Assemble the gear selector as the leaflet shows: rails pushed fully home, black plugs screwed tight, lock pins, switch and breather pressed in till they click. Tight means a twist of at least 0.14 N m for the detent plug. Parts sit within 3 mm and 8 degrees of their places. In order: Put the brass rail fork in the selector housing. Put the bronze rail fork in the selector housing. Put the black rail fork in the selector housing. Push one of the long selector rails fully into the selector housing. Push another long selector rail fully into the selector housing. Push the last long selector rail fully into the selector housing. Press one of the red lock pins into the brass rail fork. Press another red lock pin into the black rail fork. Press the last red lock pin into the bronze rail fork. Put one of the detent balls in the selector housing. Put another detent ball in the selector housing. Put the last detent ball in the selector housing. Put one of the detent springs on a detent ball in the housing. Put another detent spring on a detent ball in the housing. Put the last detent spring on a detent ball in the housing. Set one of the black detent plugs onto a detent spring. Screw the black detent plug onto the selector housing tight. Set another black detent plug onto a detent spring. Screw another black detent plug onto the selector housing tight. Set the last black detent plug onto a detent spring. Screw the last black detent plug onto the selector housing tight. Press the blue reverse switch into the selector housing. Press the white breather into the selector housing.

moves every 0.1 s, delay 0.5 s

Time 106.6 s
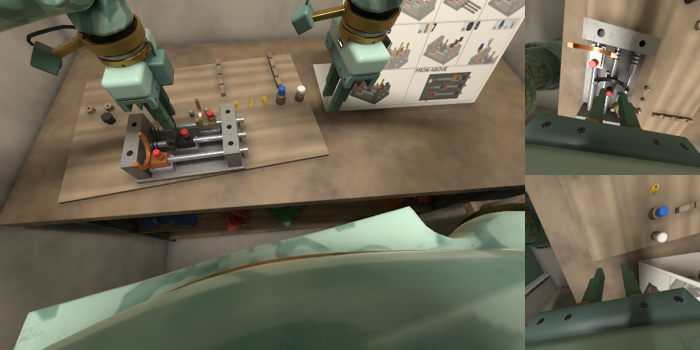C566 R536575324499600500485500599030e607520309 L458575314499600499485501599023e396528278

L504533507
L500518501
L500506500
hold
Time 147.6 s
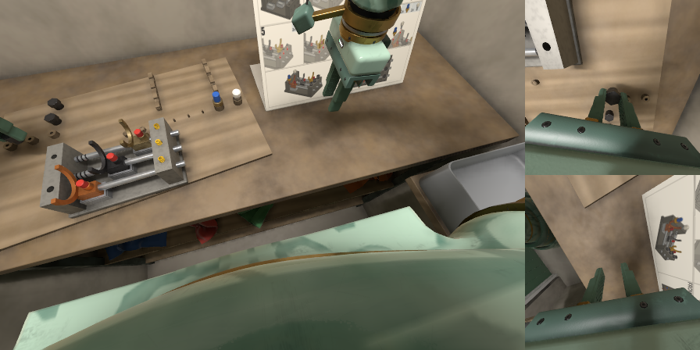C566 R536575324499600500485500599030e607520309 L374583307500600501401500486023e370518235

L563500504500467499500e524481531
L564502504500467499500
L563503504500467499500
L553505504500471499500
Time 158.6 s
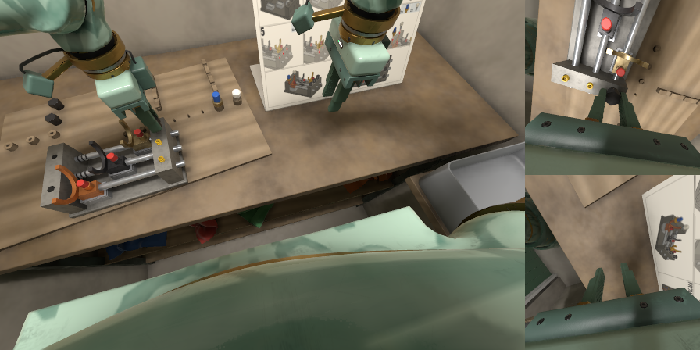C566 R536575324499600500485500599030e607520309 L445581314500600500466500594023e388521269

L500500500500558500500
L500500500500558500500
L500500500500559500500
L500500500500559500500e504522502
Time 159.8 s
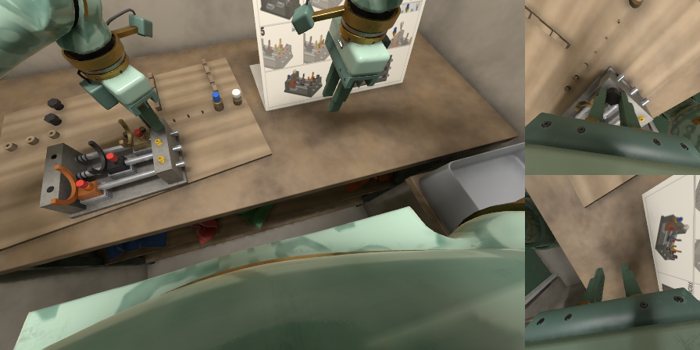C566 R536575324499600500485500599030e607520309 L445581313499600500571500429023e390546271

hold
L500500500500500500513
hold
hold
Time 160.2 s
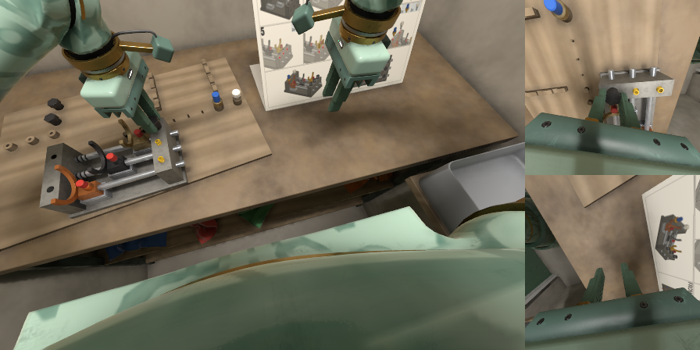C566 R536575324499600500485500599030e607520309 L444581313499600500497500400023e392551271

hold
L501499499500495500500
L501499499500475500500
L501499499500453500500
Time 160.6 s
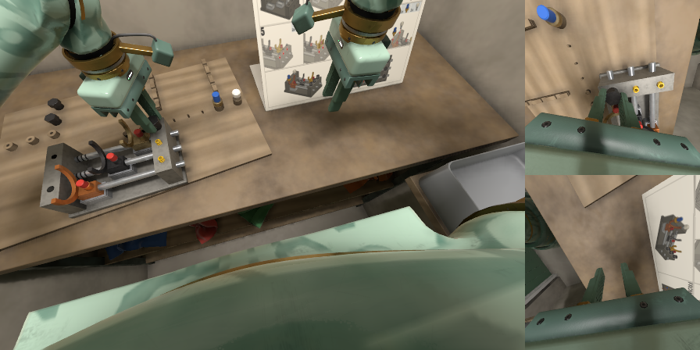C566 R536575324499600500485500599030e607520309 L444581314499600500492500400031e392552272

L501499498500443500500
L500499498500442500500e495482498
L500499499500442500500
L501499500500441500500
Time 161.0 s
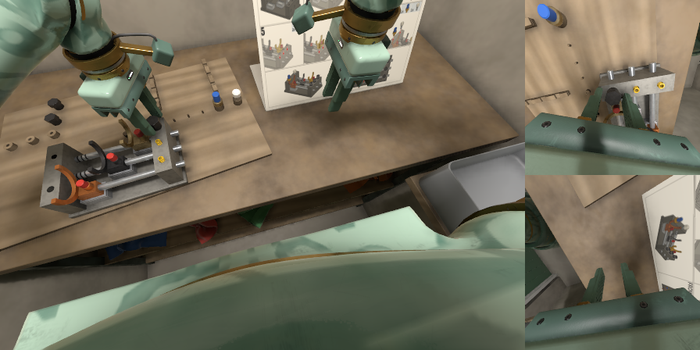C566 R536575324499600500485500599030e607520309 L444581314499600500495500400036e392552271

L501499500500441500500
L500499499500442500500
L500499499501441500500
L501499500501441500500
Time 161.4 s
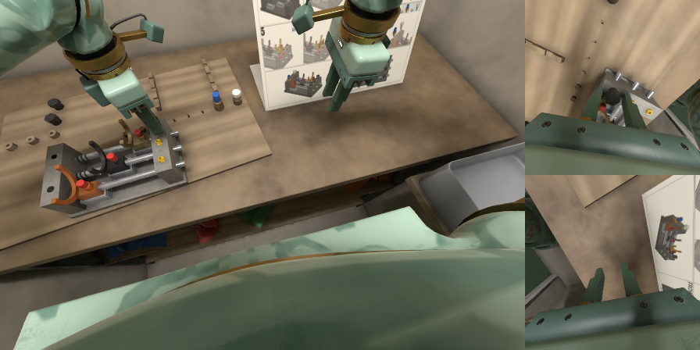C566 R536575324499600500485500599030e607520309 L445581313499600500568500426036e389544271

L501500500500442500500
L500500500500442500500
L500499500500442500500
L500499500500442500500
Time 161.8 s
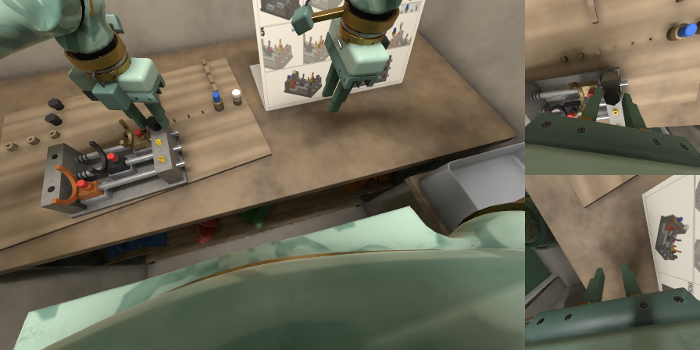C566 R536575324499600500485500599030e607520309 L445582313500600499600500507036e388535270

L500499500500441500500
L500499500500441500500
L500499500500442500500
L500499500500441500500
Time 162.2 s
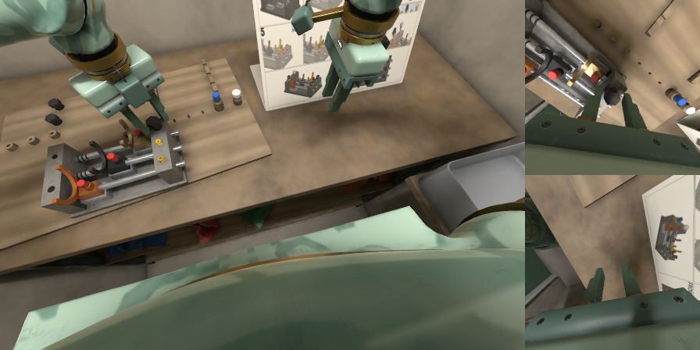C566 R536575324499600500485500599030e607520309 L445582314500600500557500583036e388527270

L500499500500441500500
L500499499500442500500
L499499499500442500500
L499499499500441500500
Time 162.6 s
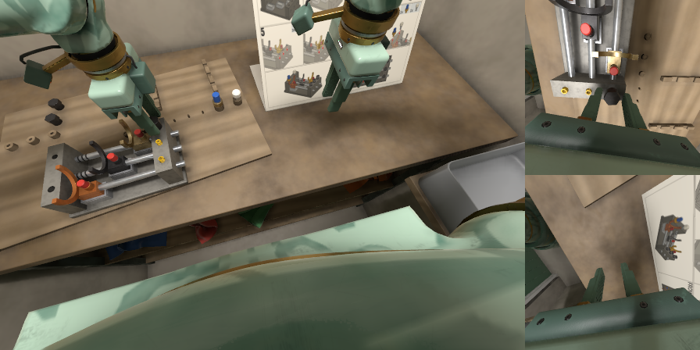C566 R536575324499600500485500599030e607520309 L445582314500600500471500596036e389519269

L500499499500441500500
L500500499500442500500
L500500500500442500500
L500499499500441500500e509486499
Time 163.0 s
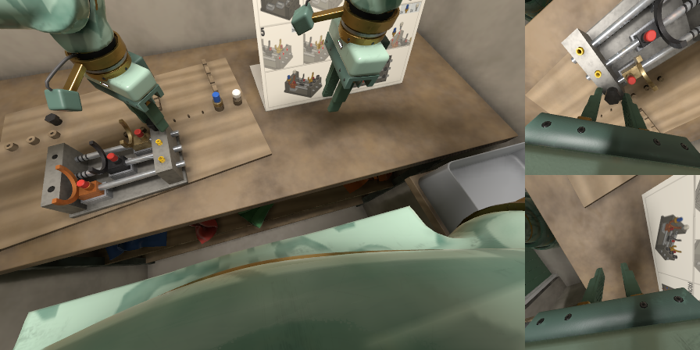C566 R536575324499600500485500599030e607520309 L445582314500600500407500537036e391511269

L500499499501441501500e506489498
L500499499501445500500
L500499499500466500500
hold
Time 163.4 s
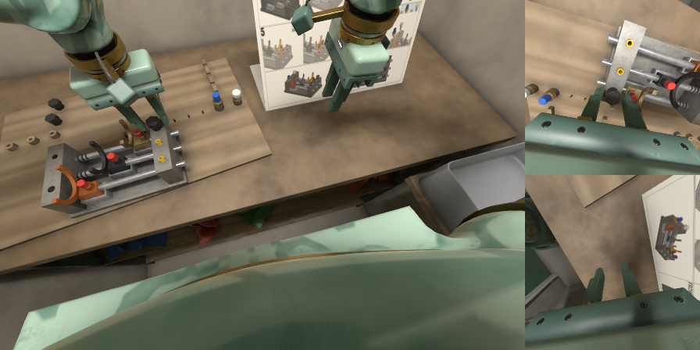C566 R536575324499600500485500599030e607520309 L445582314500600500413500450036e395502268

L500500500500499500500
hold
L499499499500500500464
L500499499
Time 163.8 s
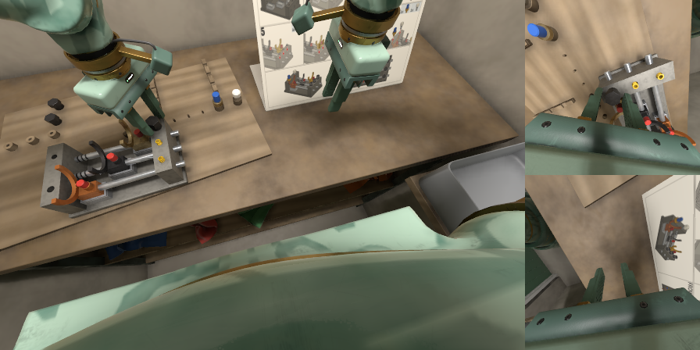C566 R536575324499600500485500599030e607520309 L445581314500600500483500402036e399496267

hold
hold
L500499500500504500500
L500500500500524500500
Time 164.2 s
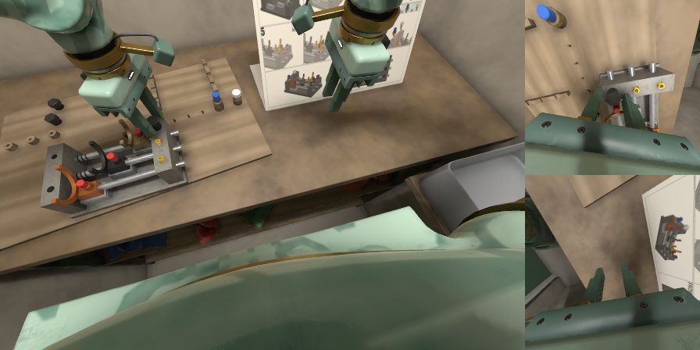C566 R536575324499600500485500599030e607520309 L445581314500600500493499400036e400495267

L500500500500545500500
L500500500500554500500
L500500500500555500500
L500500500500556500500
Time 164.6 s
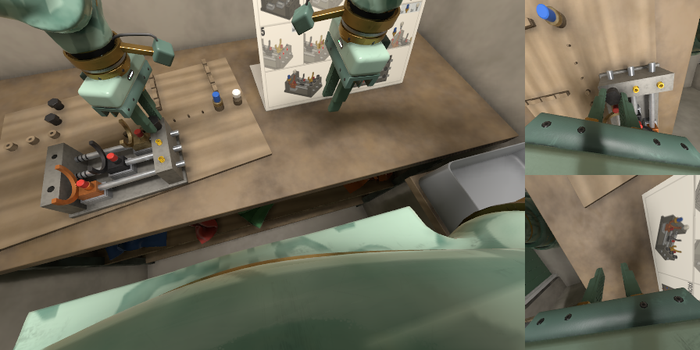C566 R536575324499600500485500599030e607520309 L445581313500600499493499400023e400495267

L500500500500555500500
L500500500500555500500
L500500500500556500500
L500500500500556500500
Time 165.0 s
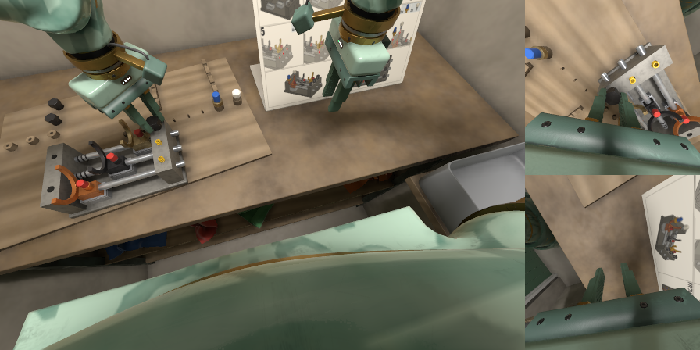C566 R536575324499600500485500599030e607520309 L445581314499600500441499420023e396501268

L500500500500556500500
L500500500499556500500
L500500500499555500500
L500500500500555500500
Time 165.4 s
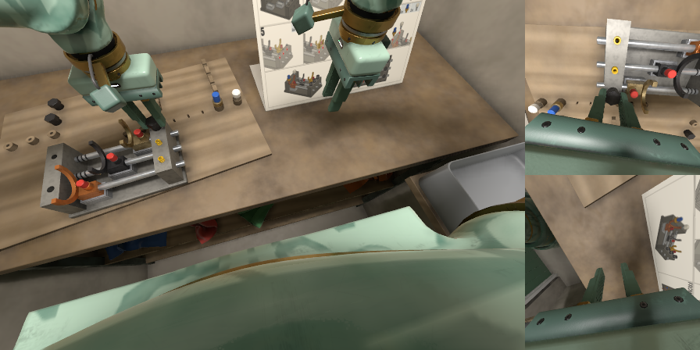C566 R536575324499600500485500599030e607520309 L445581314499600500400499491023e391510268

L499500500500556500500
L499500500500555500500
L499500500499556500500
L499500500499556500500
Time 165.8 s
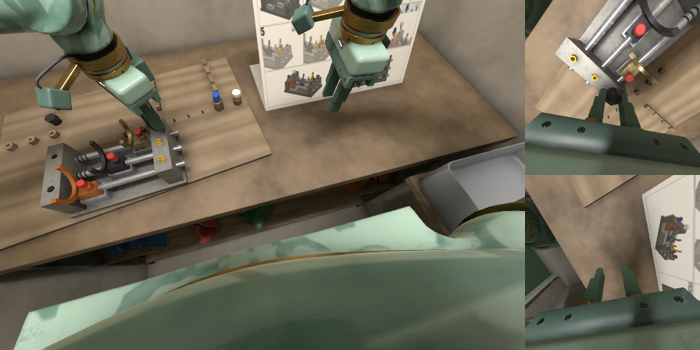C566 R536575324499600500485500599030e607520309 L445582314500600500428500570023e389518269

L499500500500555500500
L499500500500555500500
L499500500500556500500
L499500501500556500500
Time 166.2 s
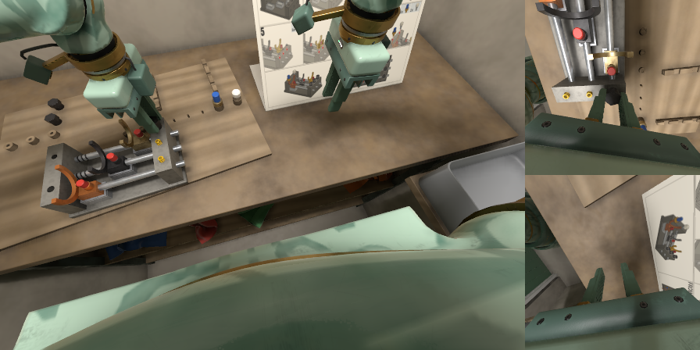C566 R536575324499600500485500599030e607520309 L445582314500600500505500600023e387525270

L499500501499555500500
L500500501499555500500
L500500501500556500500
L500500501500556500500
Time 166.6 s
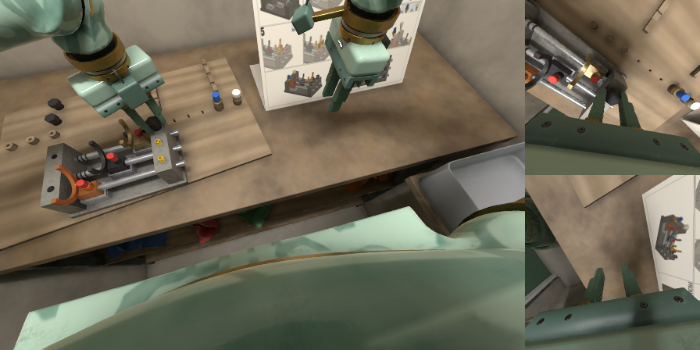C566 R536575324499600500485500599030e607520309 L445582313500600500578500563023e387533270

L500500501500555500500e506521502
L500500501500555500500e505516501
L500500501500556500500
L500500501500556500500
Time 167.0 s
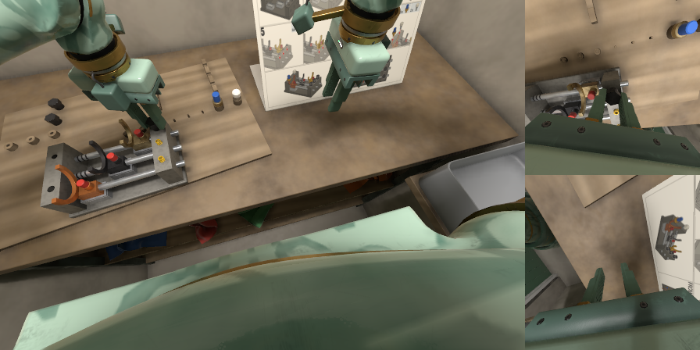C566 R536575324499600500485500599030e607520309 L445582313500600499599500483023e388540271

L500500500500552500500
L500500500500533500500
hold
hold
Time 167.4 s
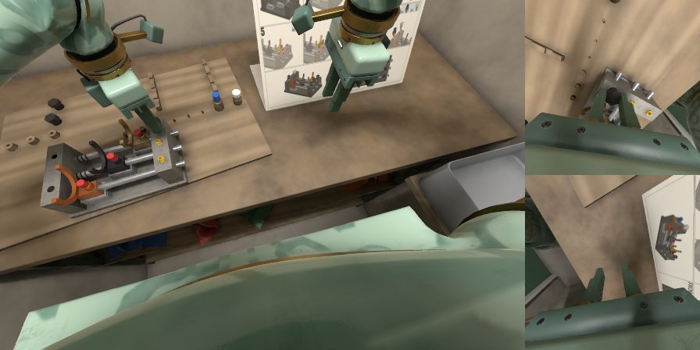C566 R536575324499600500485500599030e607520309 L444582314499600500552500415023e390547271

hold
L501500500500503500518
hold
hold
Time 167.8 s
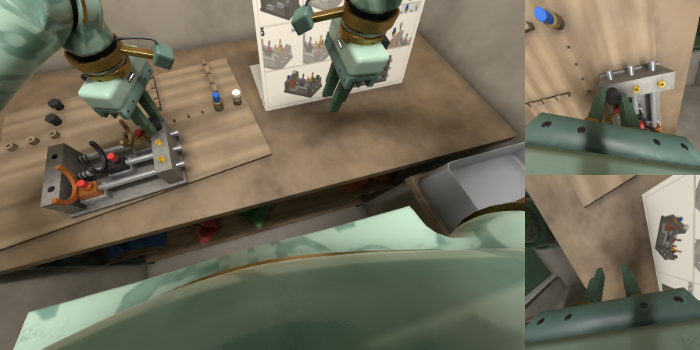C566 R536575324499600500485500599030e607520309 L444582314499600500487500401024e392553271

hold
L499494499500498500500
L495484501500493500500
L483481506500479500500
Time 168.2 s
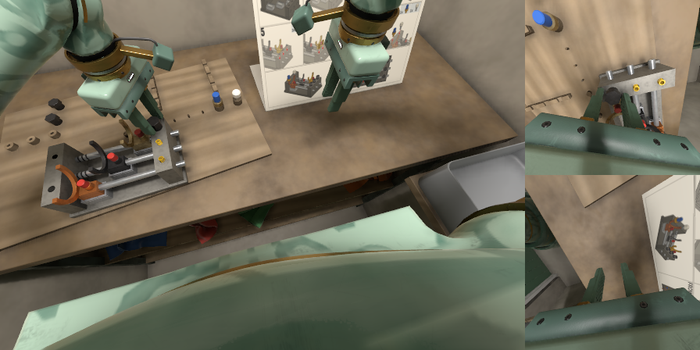C566 R536575324499600500485500599030e607520309 L444582314499600500485500401042e392553272

L464487512501460500500
L451494517502448499500
L447498518503444499500
L447500518503443499500
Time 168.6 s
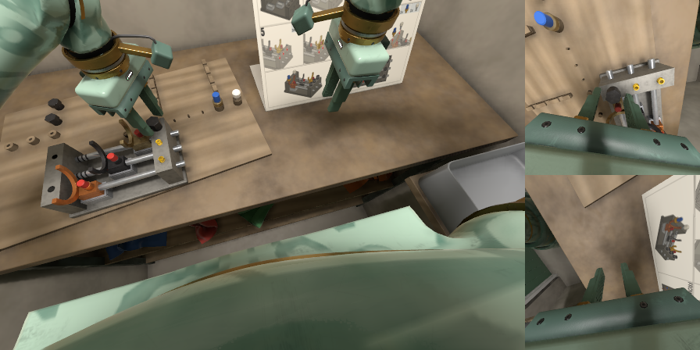C566 R536575324499600500485500599030e607520309 L444580314499600500487500401042e392552272

L448499519503444499500
L448499519503444498500e492496491
L447500519503444497500
L447502519502444497500
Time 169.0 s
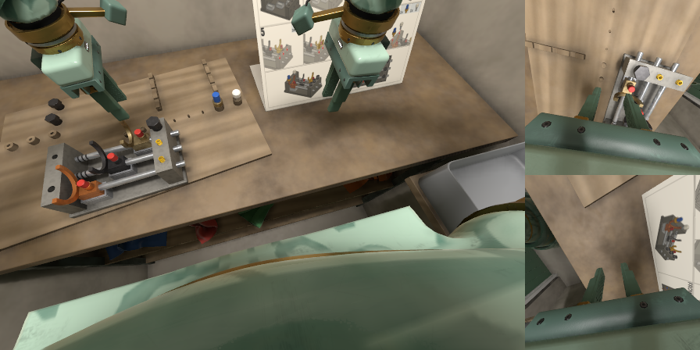C566 R536575324499600500485500599030e607520309 L427576320500600501548501412042e386544267

L448503519502444497500
L449505519503444497500
L450509519503444497500
L452517519502444496500
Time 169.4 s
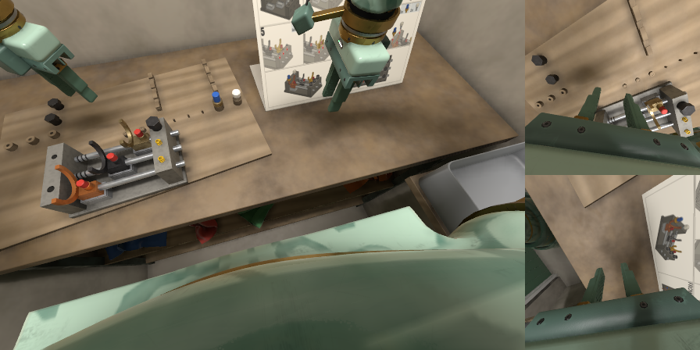C566 R536575324499600500485500599030e607520309 L404575328500600505598501480042e380540261

L455525517502444495500
L466529513503451496500
L481528507502462498500
L493520503501477499500
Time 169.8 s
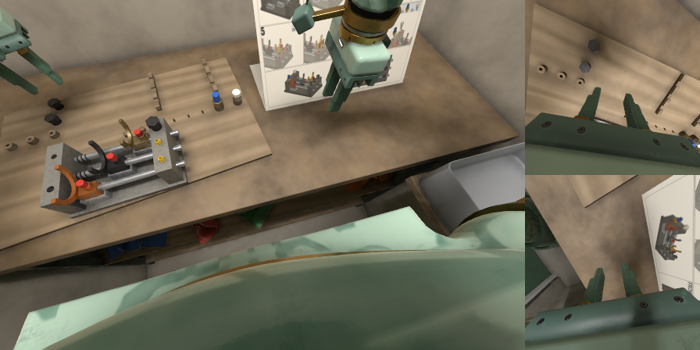C566 R536575324499600500485500599030e607520309 L381577336501600508579495561042e380538261

L499509502501491500500
hold
L501500500
L501500499500500500500
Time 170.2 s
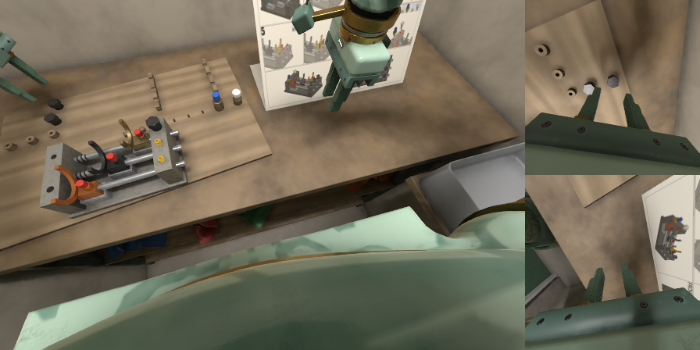C566 R536575324499600500485500599030e607520309 L363588342501599511512489599042e386539267

hold
hold
L500506501500505500500
L500513501501510500500
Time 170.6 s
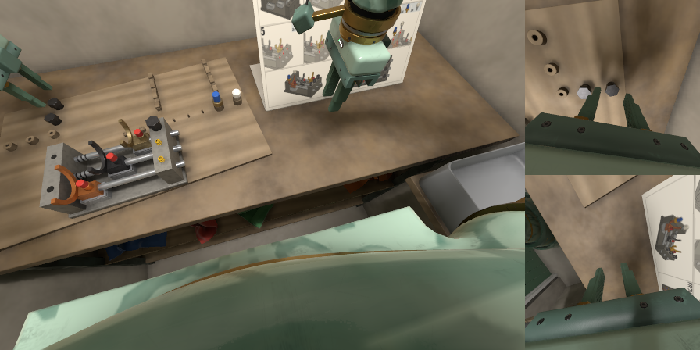C566 R536575324499600500485500599030e607520309 L362592343500599512498488599042e387541268

L501516502501508500500
L500515501500504500500
L501509501
hold
L500499499
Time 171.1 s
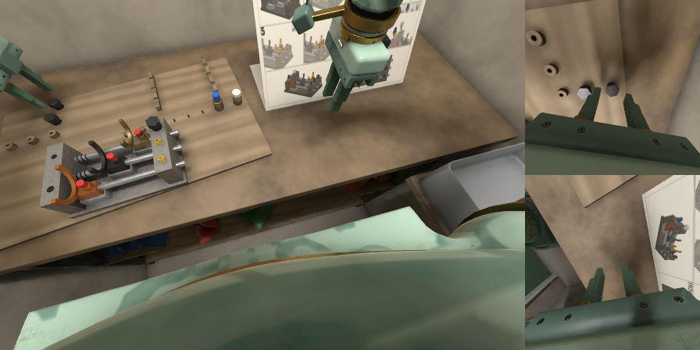C566 R536575324499600500485500599030e607520309 L362593343500599512501488599042e387542269

hold
L500499499500500500460
hold
hold
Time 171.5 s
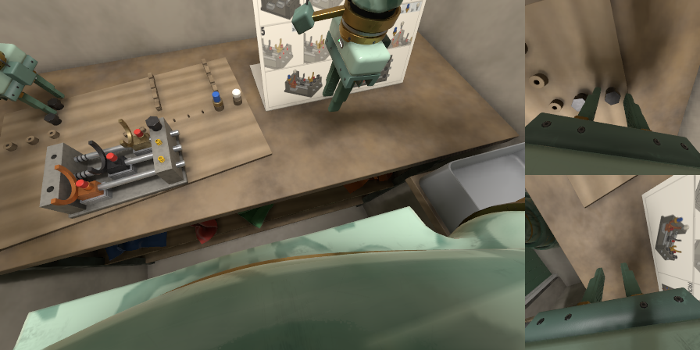C566 R536575324499600500485500599030e607520309 L363599344501599512508488599042e389544270

hold
L500498500500499500500
L502487499500492499500
L507474496499483498500
